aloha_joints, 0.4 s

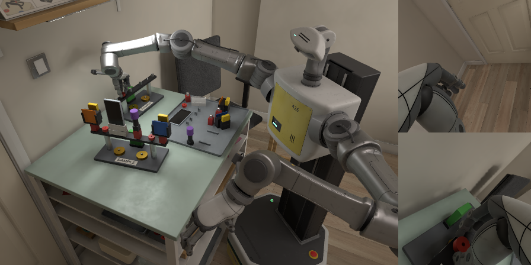R joints 97 63 -122 37 -84 92 -74, 666 -629 139, 0 1 -100, -50 -87 0, 23, tips 15 31 134, 27 69 135, 7 70 135, -11 43 64. L joints 66 86 -48 127 72 -76 60, 605 339 232, 0 0 -100, -100 0 0, 104, tips 9 10 133, 25 -112 135, 6 -113 135, -11 -113 131. Torso joints 626. Base. Camera 784 713 872, -30 -74 -61, -93 38 0
[1.144, 1.503, -0.842, 2.212, 1.262, -1.328, 1.046, 1.00, 0.009, 0.010, 0.133, 0.025, -0.112, 0.135, 0.006, -0.113, 0.135, -0.011, -0.113, 0.131, 1.690, 1.099, -2.128, 0.654, -1.459, 1.605, -1.285, 0.22, 0.015, 0.031, 0.134, 0.027, 0.069, 0.135, 0.007, 0.070, 0.135, -0.011, 0.043, 0.064, 0.626, 0.000, 0.000, 0.000]

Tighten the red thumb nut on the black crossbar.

[1.145, 1.501, -0.842, 2.210, 1.262, -1.329, 1.045, 1.00, 0.009, 0.010, 0.133, 0.025, -0.112, 0.135, 0.006, -0.113, 0.135, -0.011, -0.113, 0.131, 1.795, 1.359, -2.101, 1.111, -1.669, 1.179, -1.703, 0.30, 0.015, 0.027, 0.133, 0.027, 0.074, 0.135, 0.007, 0.075, 0.135, -0.011, 0.043, 0.064, 0.626, 0.000, 0.000, 0.001]
